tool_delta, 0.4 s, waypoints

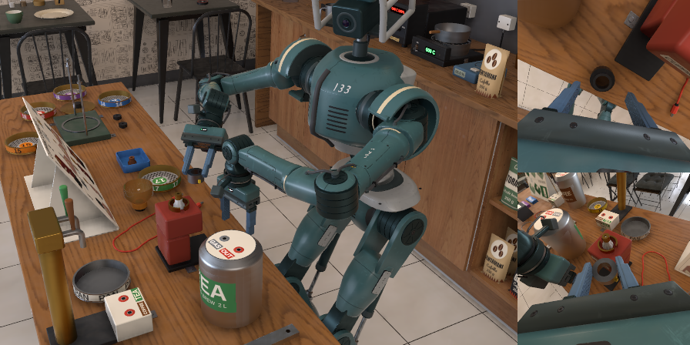R -151 725 1311, -21 58 -78, -96 1 27, 42. L -42 835 1240, -1 100 1, -69 -1 73, 82. Base. Camera 934, 1 49 87, 100 -1 0

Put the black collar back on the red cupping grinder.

R566510547504500497490 L496497537500500473500 B500500500
